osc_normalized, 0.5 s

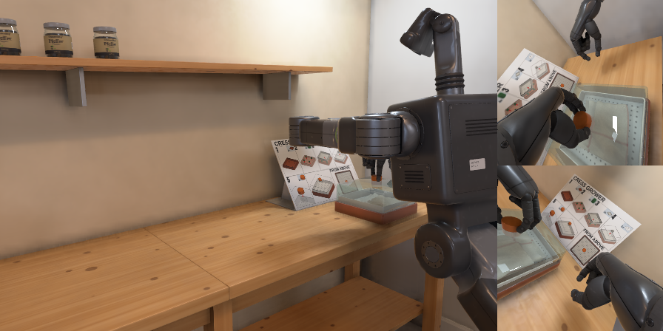R 559 -337 833, -2 18 -98, 76 64 10, 8, tips 15 30 124, 15 63 125, 6 44 74, -10 40 66, -21 39 60. L 468 -152 840, 0 0 -100, -85 52 0, 29, tips 15 -23 124, 23 -66 125, 5 -68 125, -10 -43 56, -22 -42 51. Base. Camera -650 854 1156, 90 -39 -18, -40 -92 -2

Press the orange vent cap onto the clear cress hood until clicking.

[0.000, 0.000, 0.000, 0.000, 0.000, 0.000, 0.82, 0.000, 0.000, 0.000, 0.000, 0.000, 0.000, 0.000, 0.000, 0.000, 0.000, 0.000, 0.000, 0.000, 0.000, 0.000, -0.007, 0.003, 0.001, 0.000, 0.000, 0.000, 0.32, -0.021, 0.232, 0.083, 0.013, -0.116, 0.033, 0.001, -0.112, 0.037, 0.000, 0.000, 0.000, 0.000, 0.000, 0.000, 0.000, 0.000, 0.000]
